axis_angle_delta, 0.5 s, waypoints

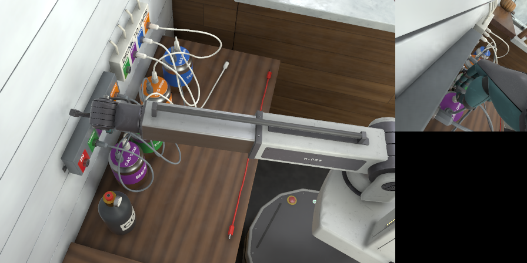R 789 263 1064, 11 21 -97, 33 -93 -17, 11, tips 9 35 121, 23 60 122, 7 61 123, -8 28 64, -17 31 57. Base. Camera 227 662 2155, 26 -42 -87, -85 -53 0

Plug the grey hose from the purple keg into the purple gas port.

position: 0.2 0.1 0.0; rotation: 0.36 -0.90 0.24 2.2; gripper: 0.0; thumb: 1.2 1.9 -0.7; index: -0.2 -1.1 -0.3; middle: -0.1 -1.1 -0.5; ring: -0.1 0.0 -0.2; little: 0.1 0.0 0.1
base: 0.0 0.0 0.0
